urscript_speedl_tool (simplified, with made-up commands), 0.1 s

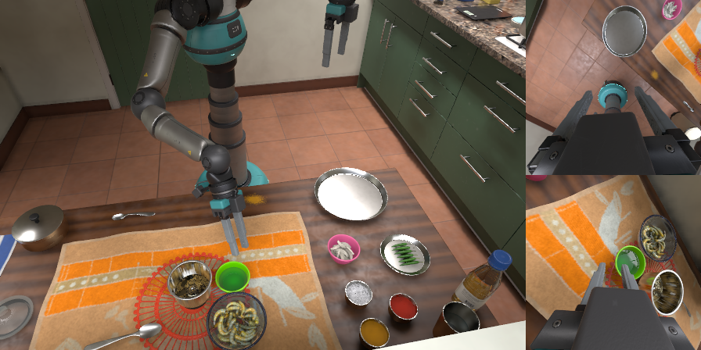R -65 731 509, 22 84 -49, -54 -31 -78, 29. L 186 416 900, 0 100 0, -58 0 -82, 80. Camera 815, -1 69 72, 100 1 0

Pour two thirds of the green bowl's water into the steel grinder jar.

right: speedl(in_tool([0.004, 0.009, 0.020, 0.00, 0.00, 0.00]), a=5)
right: rq_move(161)
left: speedl(in_tool([0.000, 0.000, 0.000, 0.00, 0.00, 0.00]), a=5)
left: rq_move(0)
